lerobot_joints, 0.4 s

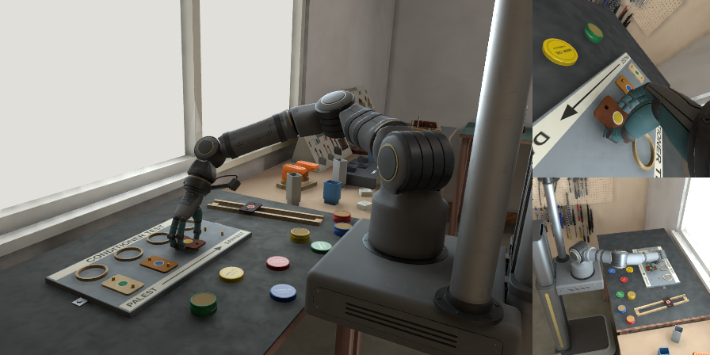R joints -134 -77 -115 80 -32 56 -81, 525 50 30, 0 0 -100, 1 100 0, 42, tips 13 11 105, 18 65 105, 4 66 106. Torso joints 554. Base. Camera -66 758 453, 46 -84 -28, -87 -49 2
{"j1.pos": -134.2, "j2.pos": -76.9, "j3.pos": -115.1, "j4.pos": 79.6, "j5.pos": -31.6, "j6.pos": 56.3, "j7.pos": -80.9, "grip.pos": 52, "thumb_x.pos": 12.7, "thumb_y.pos": 11.1, "thumb_z.pos": 104.9, "index_x.pos": 17.6, "index_y.pos": 65.2, "index_z.pos": 105.3, "middle_x.pos": 3.5, "middle_y.pos": 65.6, "middle_z.pos": 105.7, "t1.pos": 554.0, "forward.pos": 0.0, "left.pos": 0.0, "turn_left.pos": 0.0}

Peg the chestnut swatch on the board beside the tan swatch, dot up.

{"j1.pos": -134.3, "j2.pos": -77.4, "j3.pos": -115.3, "j4.pos": 79.5, "j5.pos": -31.9, "j6.pos": 55.9, "j7.pos": -81.1, "grip.pos": 49, "thumb_x.pos": 12.7, "thumb_y.pos": 12.4, "thumb_z.pos": 104.9, "index_x.pos": 17.6, "index_y.pos": 65.0, "index_z.pos": 105.3, "middle_x.pos": 3.5, "middle_y.pos": 64.8, "middle_z.pos": 105.6, "t1.pos": 554.0, "forward.pos": 0.1, "left.pos": -0.2, "turn_left.pos": 0.0}
